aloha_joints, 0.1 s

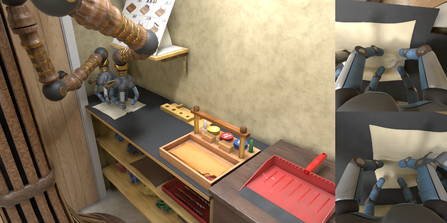R joints -17 61 -96 60 65 -66 31, 536 318 847, 2 9 -100, 61 79 9, 64, tips 0 -42 179, 42 0 179, 0 42 179, -42 0 179. L joints 15 5 15 99 3 -106 -68, 513 457 832, 0 -9 -100, -77 63 -6, 64, tips 0 42 179, 42 0 179, 0 -42 179, -42 0 179. Torso joints 522. Base. Camera -172 -1010 1531, 54 71 -46, 78 -63 -5
[0.269, 0.087, 0.256, 1.729, 0.057, -1.849, -1.195, 0.33, 0.000, 0.042, 0.179, 0.042, 0.000, 0.179, 0.000, -0.042, 0.179, -0.042, 0.000, 0.179, -0.294, 1.061, -1.671, 1.055, 1.143, -1.152, 0.537, 0.33, 0.000, -0.042, 0.179, 0.042, 0.000, 0.179, 0.000, 0.042, 0.179, -0.042, 0.000, 0.179, 0.522, 0.000, 0.000, 0.000]

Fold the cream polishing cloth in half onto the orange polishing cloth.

[0.269, 0.078, 0.255, 1.723, 0.062, -1.826, -1.207, 0.33, 0.000, 0.042, 0.179, 0.042, 0.000, 0.179, 0.000, -0.042, 0.179, -0.042, 0.000, 0.179, -0.294, 1.061, -1.671, 1.055, 1.143, -1.152, 0.537, 0.33, 0.000, -0.042, 0.179, 0.042, 0.000, 0.179, 0.000, 0.042, 0.179, -0.042, 0.000, 0.179, 0.522, 0.000, 0.000, 0.000]
